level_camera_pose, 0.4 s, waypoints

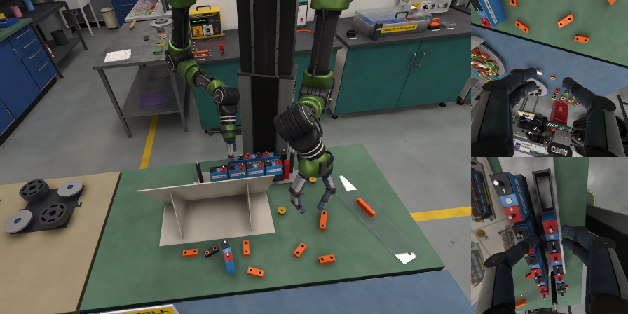R -68 722 788, 0 100 3, -1 -3 100, 37, tips 0 -27 145, 12 26 147, -12 26 146. L 160 594 424, -10 89 -45, 97 18 16, 41, tips 0 30 145, 12 -28 147, -12 -28 147. Base. Camera 859, -5 69 73, 100 7 0
R483681447500600503499497600037t500500500i500500500m500500500 L540649356490589455597518516041t500500500i500500500m500500500 B500500500

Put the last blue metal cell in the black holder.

R454667442499600503546498589037t500499501 L539648356490589455597519516041
